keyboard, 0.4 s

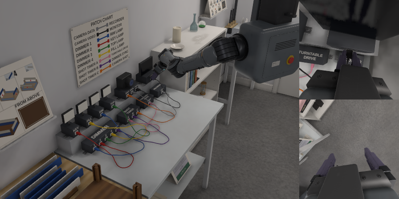R 810 950 2073, 0 100 0, 88 0 47, 94. L 28 990 1977, -45 84 29, 52 -1 85, 20. Base. Camera 1126, 0 51 86, 100 0 0

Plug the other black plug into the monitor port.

L> d8 f2 s1 k1 x20
